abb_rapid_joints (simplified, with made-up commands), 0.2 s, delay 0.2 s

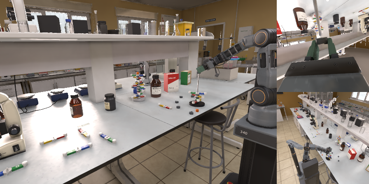R joints 116 2 113 70 56 77, 2 -458 1190, 54 -68 -50, 78 63 0, 28. Torso joints 521. Base. Camera 1146 226 1369, -59 -76 -26, -78 62 -5
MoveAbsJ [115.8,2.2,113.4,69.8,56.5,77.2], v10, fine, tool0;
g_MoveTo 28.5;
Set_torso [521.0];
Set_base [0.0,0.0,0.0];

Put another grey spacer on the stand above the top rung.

MoveAbsJ [115.7,3.1,113.6,69.7,56.4,76.3], v30, fine, tool0;
g_MoveTo 0.0;
